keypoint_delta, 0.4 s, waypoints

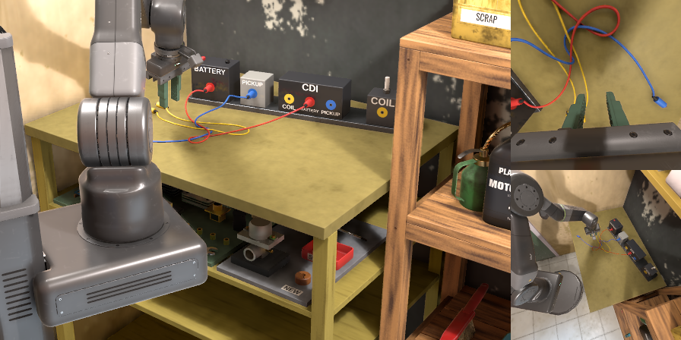R -209 728 1903, -7 97 22, -61 13 -78, 31. Base. Camera 811, 0 43 90, 100 1 0

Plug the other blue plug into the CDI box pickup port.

R457502490448506469486493450 B500500500
